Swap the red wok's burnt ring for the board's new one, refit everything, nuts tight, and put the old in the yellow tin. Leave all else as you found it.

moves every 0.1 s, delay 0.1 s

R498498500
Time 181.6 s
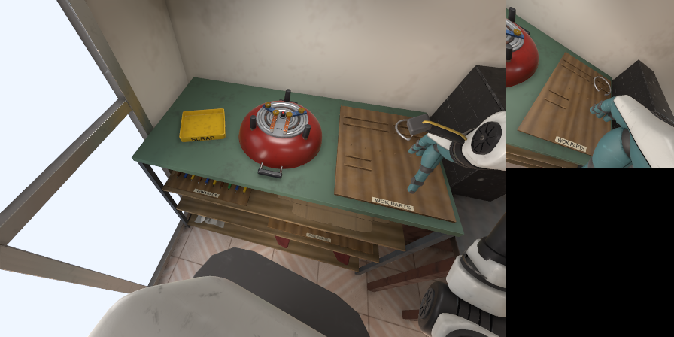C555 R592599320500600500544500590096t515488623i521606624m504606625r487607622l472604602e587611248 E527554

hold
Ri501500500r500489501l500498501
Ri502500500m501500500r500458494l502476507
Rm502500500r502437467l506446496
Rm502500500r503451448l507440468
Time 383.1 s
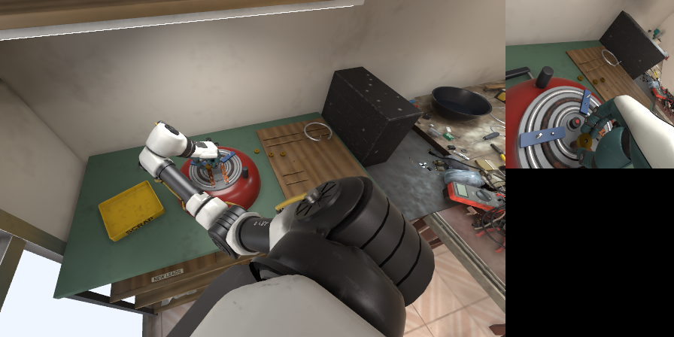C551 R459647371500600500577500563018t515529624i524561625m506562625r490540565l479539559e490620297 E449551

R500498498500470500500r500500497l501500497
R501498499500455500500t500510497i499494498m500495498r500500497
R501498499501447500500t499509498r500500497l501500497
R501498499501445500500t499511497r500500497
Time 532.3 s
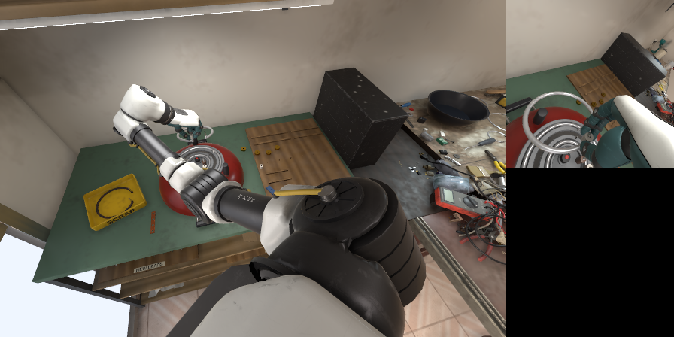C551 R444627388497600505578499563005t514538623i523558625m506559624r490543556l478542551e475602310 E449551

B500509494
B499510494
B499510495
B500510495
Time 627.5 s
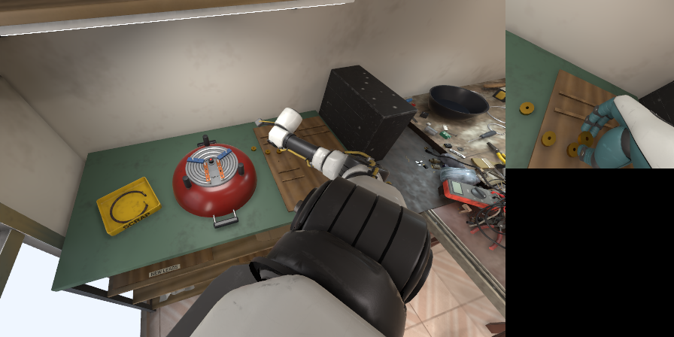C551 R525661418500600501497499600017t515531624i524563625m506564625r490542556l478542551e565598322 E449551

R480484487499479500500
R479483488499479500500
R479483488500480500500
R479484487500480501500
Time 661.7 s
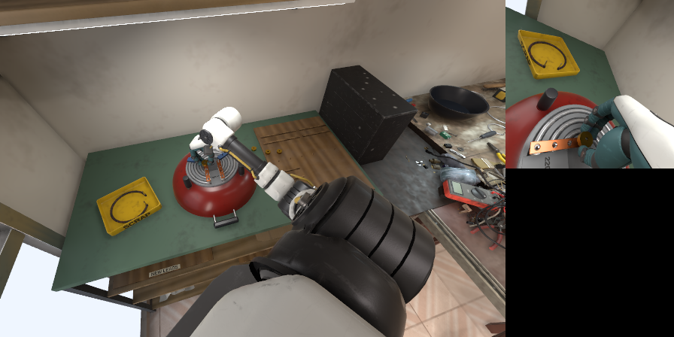C551 R455648376500600499412501547016t514530624i524562626m506561625r490541557l479541552e530621311 E449551

R499498499501556500500
R499498499501556500500
R500498499500557499500t504514496r500501499
R500498499500556499500
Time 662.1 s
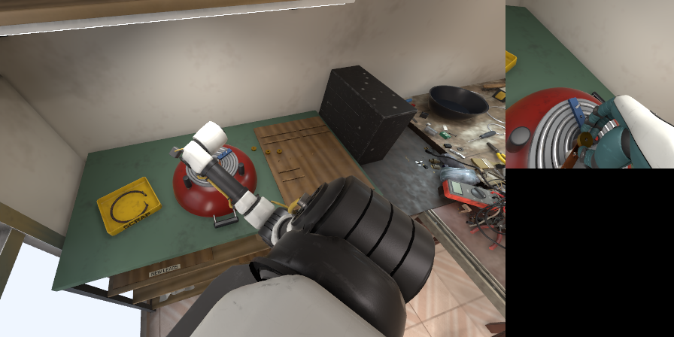C551 R455648376499600499471501596016t514530624i524562625m506561625r490542557l478542551e514628298 E449551

R499498499500556499500
R499498499500556498500
R499498499500556498500
R499498499500554499500
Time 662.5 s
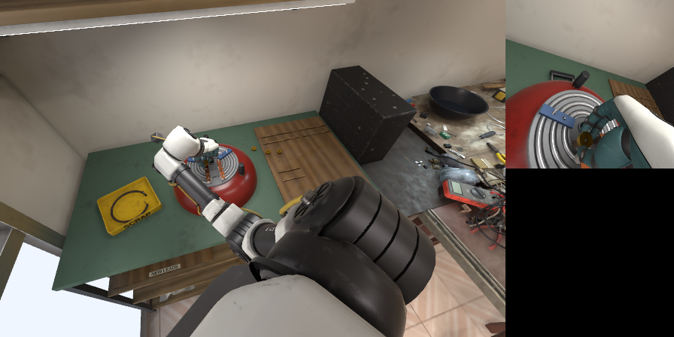C551 R455648376499600499546501589016t515530624i524562625m506560625r490542556l478542551e495623296 E449551

R499498499500548499500
R499498499500537499500
R499497499500522499500
R499497500500509499500
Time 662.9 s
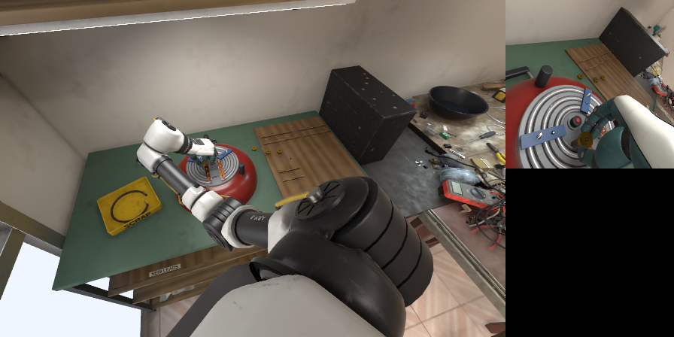C551 R455648376499600501584501554016t515530624i524562625m506561625r490542556l478542551e485616302 E449551

hold
hold
R500497499500496500500t503511497i499494498m500497499
R500496499500489500500t501504499i500498499m500499499
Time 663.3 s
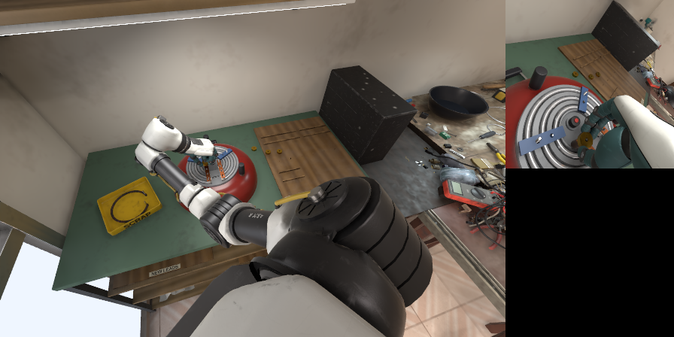C551 R455648376499600500585500553016t514530624i524562625m506561625r490542556l478542551e485615302 E449551

R499495500500471500500t500499500i500501500m500501500
R499495500500454499500t499497500i500503500m500503500
R500495498500445499500t500496500i500504500m500504500
R501495497500444500500
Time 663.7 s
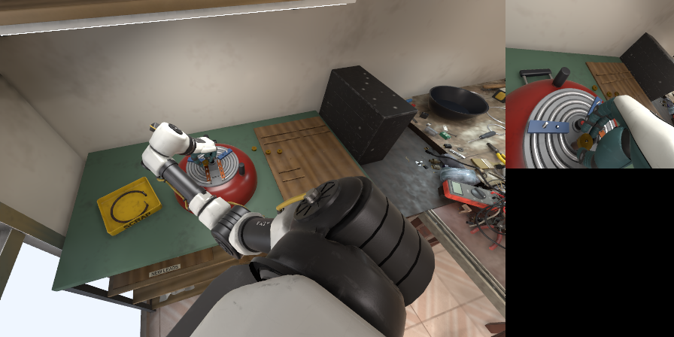C551 R455647376500600500545500589023t514526624i524565625m506564625r490542556l478542551e495623296 E449551

R501496498500443500500t500499500i500503500m500503500r500499502l500499501
R500497499500443500500m500503500r500499504l500499503
R499497499500443500500l501498506
R500498499500443500500i500501500r500499506
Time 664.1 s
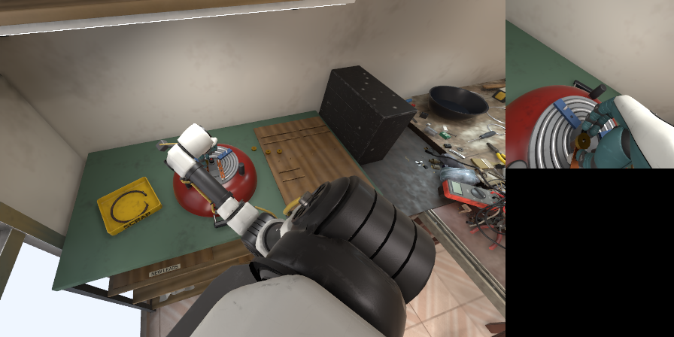C551 R455646376500600500467501594028t514525624i524567625m506568625r490541560l478540554e513627299 E449551

R500499498500444500500l500500502
R500499498499443500500r500499504l500500502
R500499498499443501500r500500502
R500500499499443501500r500500502l501499502
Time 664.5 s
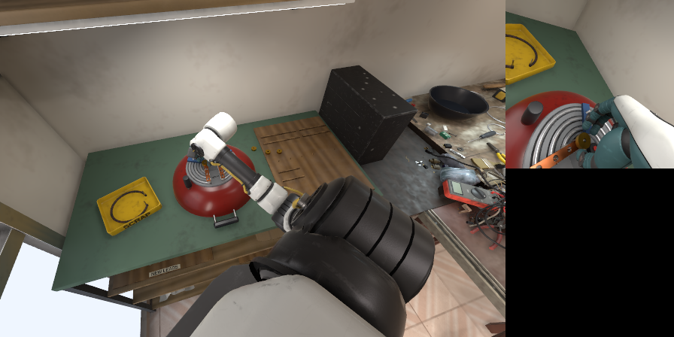C551 R455646376501600500409501542028t514525624i524568625m506568625r490540565l478539558e530621313 E449551

R500501500499445500500t501500500l500500502
R500500500499445500500l500500502
R500500500499445500500
R500500499499445500500
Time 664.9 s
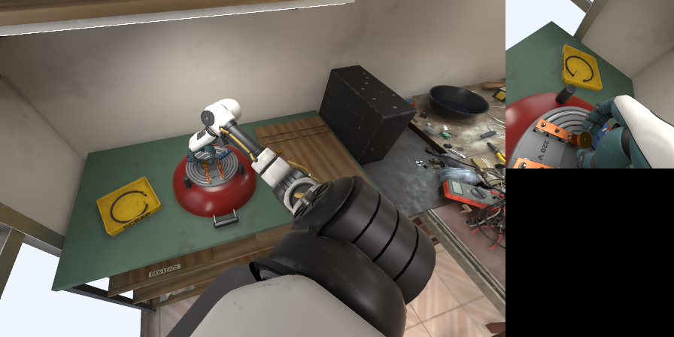C551 R455647376501600500405501468028t515525624i524568625m506568625r490540566l478539560e524612324 E449551

R499500498499451500500
R499499498499460500500
R500499498500476500500
R501498498500490500500
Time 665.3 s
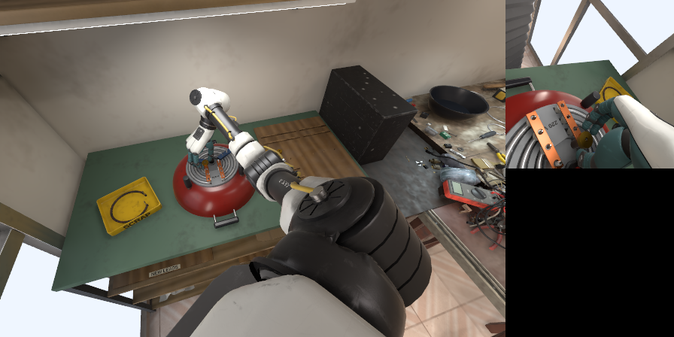C551 R455648376500600500437500423028t515525624i524568625m506568625r490540566l478539560e507604329 E449551

hold
hold
hold
hold
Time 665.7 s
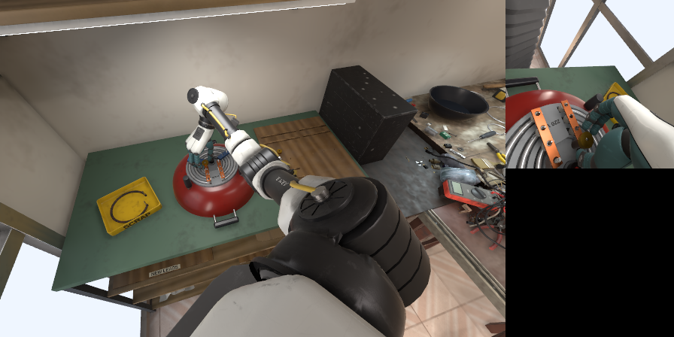C551 R455648376500600500438500422028t515525624i524568625m506568625r490540566l478539560e506603329 E449551

Rt500504500i500496500m500496500
Rt500505500
R500498499501501500500i500496500m500496500
Rt500504500i500496500m500496500
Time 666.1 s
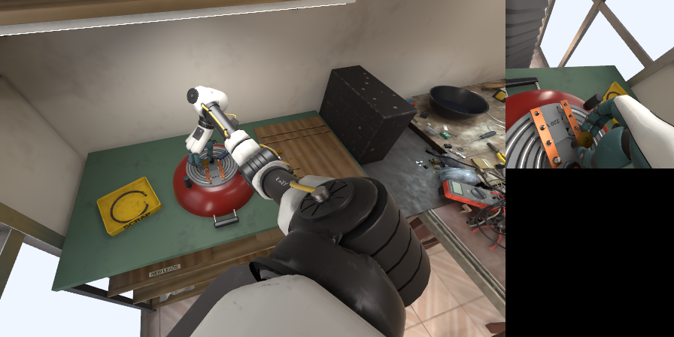C551 R455648376501600500438500422021t515528624i524565625m506565625r490540566l478539560e506603329 E449551

R501498499500502500500t500499500i500496500m500496500
R500498498500503500500t500501500i499500500m501500500
R500498498500508500500t500507498i499498499m500498499r500500499l501500498
R501498499500515500500t501513496i499495498m500496497r500500497
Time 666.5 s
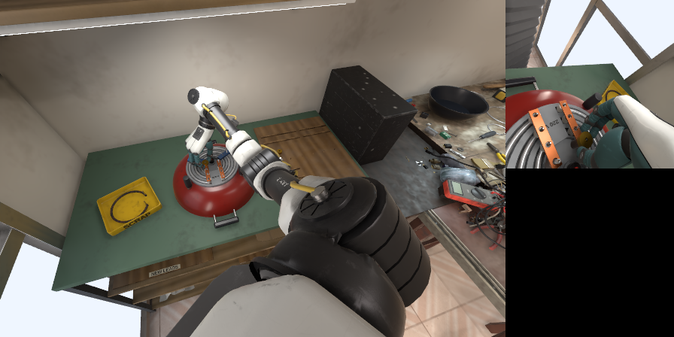C551 R455648376501600500433500426019t515529624i524564625m506563625r490540566l478539559e508605329 E449551

R501499499500531500500t501514496i499494498m500495498l501500497
R501498499501545500500i499493498m500494498r500500497
R500498498501553500500i499492498r500500497l501500497
R500498498500556501500r500500497
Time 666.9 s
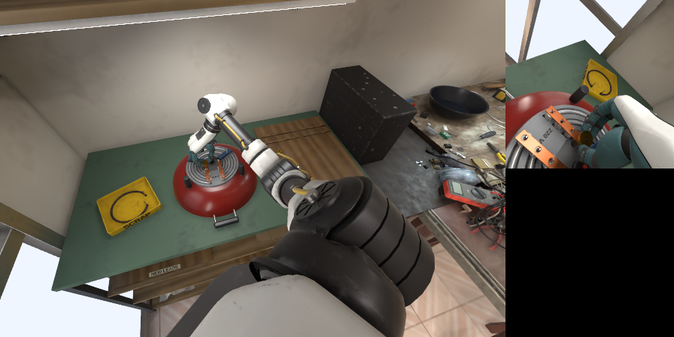C551 R455648376501600500404501471016t514531624i524563625m506562625r490540562l479539556e524612324 E449551

R500498498500556501500t503512497r500500497l500500498
R499499498501556501500r500500497l500500498
R499499498501556500500
R499498499500556500500i498493498r500501498l500501498
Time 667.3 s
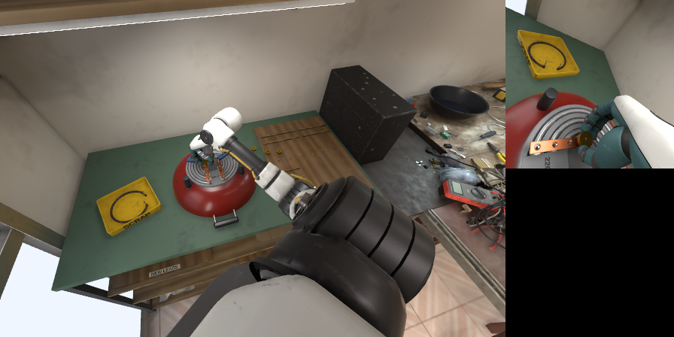C551 R455648376500600499412500547016t514531624i525563625m506562625r490540559l479539553e530621311 E449551

R499499499500556500500
R499499499501556499500
R499498499500557499500t504513496m500496498r499501499l500501499
R499498499500557499500
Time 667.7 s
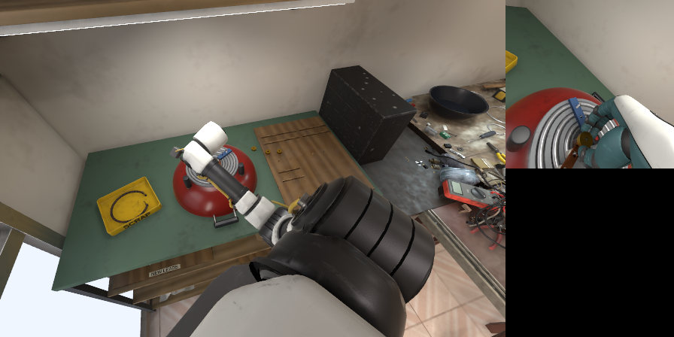C551 R455648376498600499471500596016t514531624i524563625m506561624r490541557l478540552e513628298 E449551

R499499499500556498500
R499499499500556498500r500501499l500501499
R499498499500556499500
R499498500500555499500
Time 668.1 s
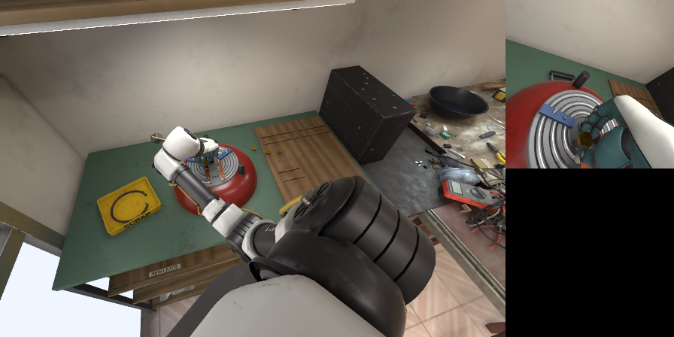C551 R455648376498600500546501589016t515530624i524563625m506561624r490542556l478542551e495623296 E449551

R499498500500548498500
R499498499500538498500
R499498499500522499500
hold
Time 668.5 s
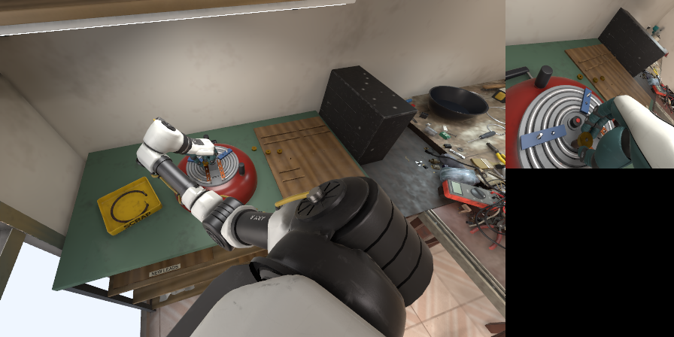C551 R455648376499600501585500553016t514530624i524562625m506561624r490542556l478542551e485616302 E449551

hold
hold
R500497500499496500500t503507498i499497499m500498499
R500496500499489500500t499500500i500499500m500499500
R500496499500472500500t500498500i500502500m500502500
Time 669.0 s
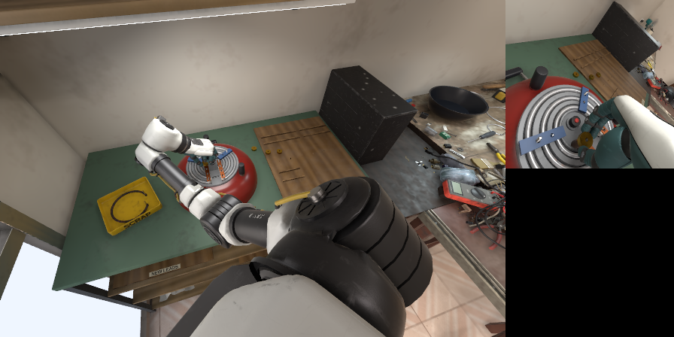C551 R455648376499600500583501555017t514529624i523562625m506561624r490542556l478542551e486616302 E449551

R499495499500455500500t500497500i500504500m500505500
R500495498500445499500i500504500
R500495498500443499500m500502500
R501496498500443500500
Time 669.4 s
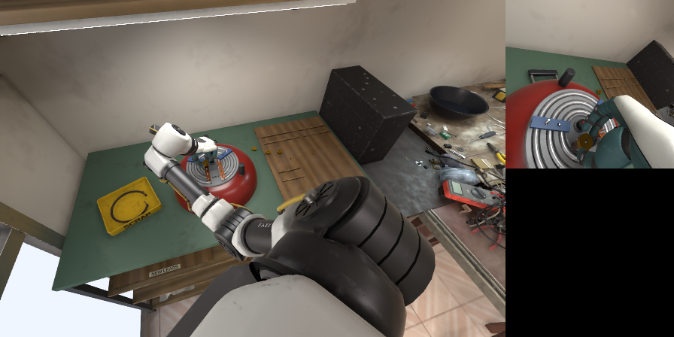C551 R455647376500600499536501593025t514526624i524566625m506566624r490542556l478542551e499625295 E449551

R500496498500443500500i500501500m500501500r500498503l500499501
R500497499501443500500t501499500i500501500m500502501r500498506l501498505
R500498499500443501500i500501500r500499505l501498504
R500499499499443501500i500501500r500500503l500500504
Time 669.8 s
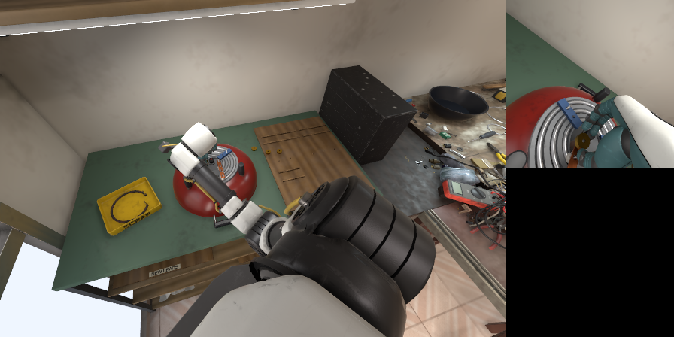C551 R455646376500600500458500591027t514526624i524567625m506567625r490540560l478540554e519627301 E449551

R500499498499443500500r500500502l500499504
R500500498499443500500r500500502l501499504
R500500499499444500500r500500502
R499500500499445501500r500500502
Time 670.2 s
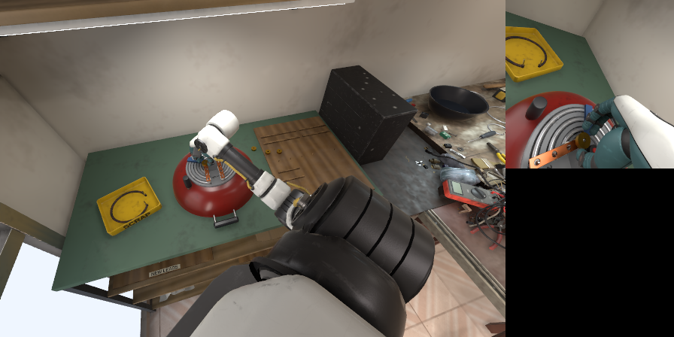C551 R455646376501600500406501533028t515525624i524568625m506568625r490540563l479539559e531618316 E449551

R499500500499445501500r500500502l500500501
R500501499499445500500
R500500499499445500500r500500501
R499500498499451500500
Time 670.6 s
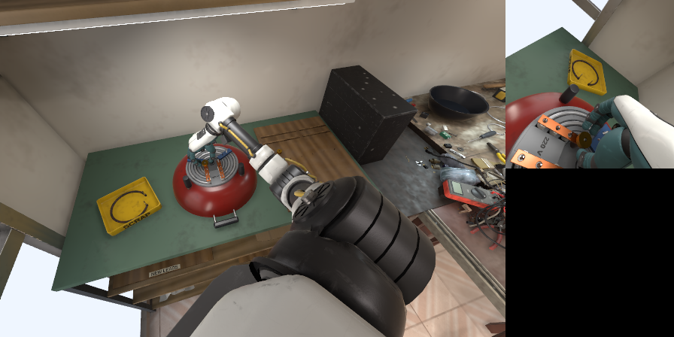C551 R455647376501600500409501459028t515525624i524568625m506568625r490540566l479539560e518609326 E449551

R499499498500460500500
R500499498500476500500
R501498498500490500500
R502498498
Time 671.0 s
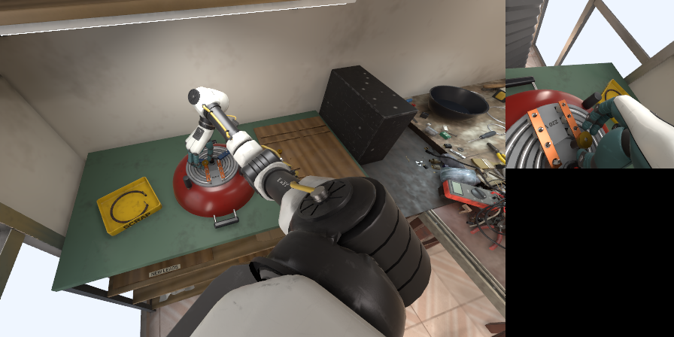C551 R455648376500600500438500422028t515525624i524568625m506568625r490540566l479539560e507603329 E449551

hold
hold
hold
Rt500504500i500496500m500495500
